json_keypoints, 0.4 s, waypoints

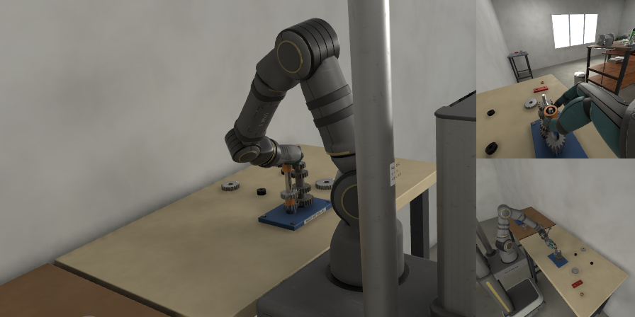R 402 -218 140, 56 -54 -63, -70 -72 0, 10, tips 13 24 104, 12 56 105, 6 38 53. Base. Camera -487 876 624, 66 -69 -31, -74 -66 -11
{"arm": {"points": [335.4, -153.0, 215.7, 412.6, -207.6, 140.3, 391.9, -228.9, 140.4], "thumb": [12.9, 24.2, 104.1], "index": [12.5, 55.6, 104.9], "middle": [5.6, 37.5, 52.7]}, "base": [0.0, 0.0, 0.000]}

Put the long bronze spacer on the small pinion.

{"arm": {"points": [334.9, -152.3, 164.7, 409.1, -210.5, 89.8, 395.2, -224.8, 89.8], "thumb": [13.9, 36.2, 100.6], "index": [14.8, 43.5, 101.4], "middle": [5.6, 37.5, 52.6]}, "base": [0.1, 0.9, 0.000]}
